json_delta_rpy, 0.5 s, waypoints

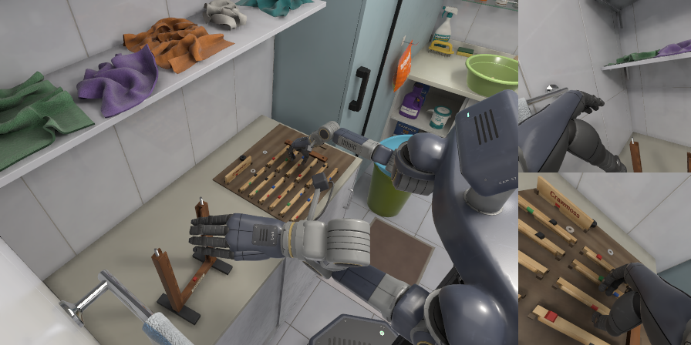R 404 -640 832, 0 0 -100, 89 -45 0, 36, tips 15 22 124, 24 73 125, 6 73 125, -10 40 66, -22 39 60. L 511 124 1321, 62 -33 -71, -78 -34 -52, 96, tips 15 12 123, 21 -106 124, 4 -106 125, -13 -107 122, -28 -104 102. Base. Camera 379 486 1852, 13 -70 -70, -98 -18 0

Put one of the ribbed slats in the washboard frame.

{"right": {"position": {"x": 0.9, "y": -0.4, "z": -26.9}, "rotation": {"roll": 0.1, "pitch": 0.1, "yaw": 0.1}, "grip": 0.23, "thumb": {"thumb_x": 0.4, "thumb_y": 7.0, "thumb_z": -1.0}, "index": {"index_x": -0.5, "index_y": -4.1, "index_z": 0.1}, "middle": {"middle_x": 0.0, "middle_y": -5.5, "middle_z": -0.3}, "ring": {"ring_x": 0.0, "ring_y": 0.0, "ring_z": -1.5}, "little": {"little_x": 0.5, "little_y": 0.7, "little_z": -0.4}}, "left": {"position": {"x": -0.2, "y": -0.1, "z": 0.0}, "rotation": {"roll": 0.0, "pitch": 0.1, "yaw": 0.0}}, "base": {"forward": 0.1, "left": 0.3, "turn_left": 0.0}}
